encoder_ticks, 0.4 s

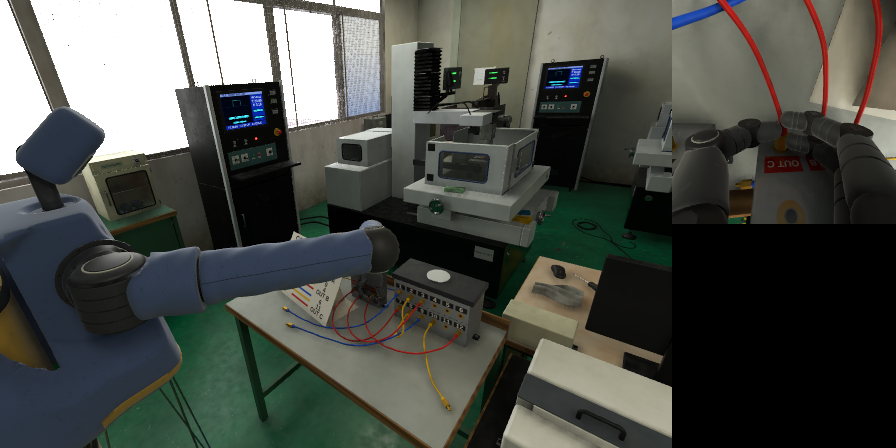R joints 87 33 -108 76 -62 4 43, 918 -220 908, 8 14 -99, -4 99 14, 1, tips 0 -14 159, 15 5 160, -15 13 162. Torso joints 837. Base. Camera -15 -938 1787, 67 63 -40, 66 -74 -7
3039,2422,824,2916,1344,2096,2533,1,0,-14,159,15,5,160,-15,13,162,837,0,0,2048

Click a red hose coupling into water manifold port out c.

3039,2423,825,2919,1344,2094,2534,26,0,-26,160,15,24,160,-15,24,160,837,0,0,2048
